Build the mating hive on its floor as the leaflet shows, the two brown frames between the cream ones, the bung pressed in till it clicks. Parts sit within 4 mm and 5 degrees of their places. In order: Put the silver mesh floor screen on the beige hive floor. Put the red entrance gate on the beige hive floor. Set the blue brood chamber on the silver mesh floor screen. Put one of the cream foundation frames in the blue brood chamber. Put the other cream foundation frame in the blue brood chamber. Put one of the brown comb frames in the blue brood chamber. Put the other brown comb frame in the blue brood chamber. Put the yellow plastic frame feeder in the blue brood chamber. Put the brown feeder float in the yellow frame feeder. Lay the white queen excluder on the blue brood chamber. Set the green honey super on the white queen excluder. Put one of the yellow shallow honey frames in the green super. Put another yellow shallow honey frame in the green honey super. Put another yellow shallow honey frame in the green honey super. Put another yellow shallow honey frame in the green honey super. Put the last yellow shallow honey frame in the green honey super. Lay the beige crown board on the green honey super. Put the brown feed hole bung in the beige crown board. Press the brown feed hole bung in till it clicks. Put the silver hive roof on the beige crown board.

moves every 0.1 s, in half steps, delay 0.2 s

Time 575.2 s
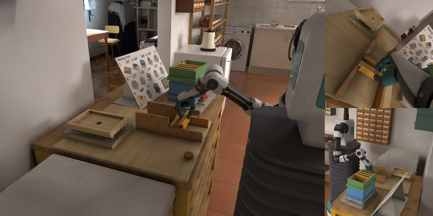C525 R529618493500600500406500534010t515534624i523559626m506559625r490540561l479540555e617606460

R482410555504530499500r500501497l500500498
R479414567506534499500
R478418573506536501500r500501498l500501498
R480422573505538503500
R484422574505538503500
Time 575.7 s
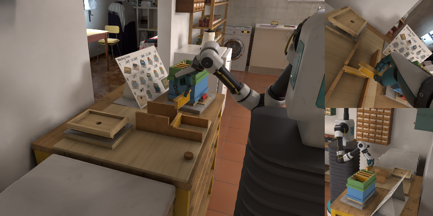C525 R525596508501600503417499556010t515534624i523559626m506559625r490541558l479540552e602600473

R486424577505540505500r499501499l500501499
R490430578503540505500
R495434579503538505500
R501440580503538505500r500502499
R508444579503538505500
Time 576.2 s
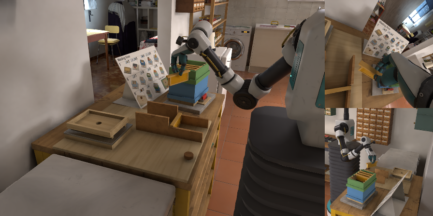C525 R521578528498600506441494581010t515534624i523559626m506559625r490542556l478541551e587588484

R514452579502540502500
R520458580502540502500
R526466579502540502500
R536472579500538500500
R543480575498538498500
